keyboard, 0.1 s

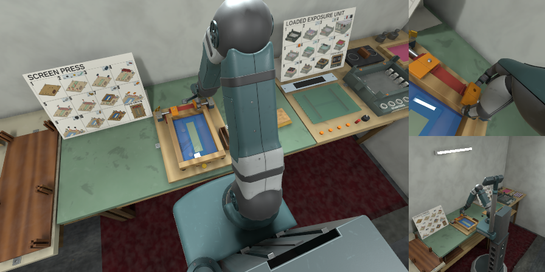R -36 701 589, -1 100 -1, -26 1 96, 32, tips 15 14 124, 15 77 125, 6 44 66. Base. Camera 766, 0 87 50, 100 0 0

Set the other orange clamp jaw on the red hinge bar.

> f2 x15
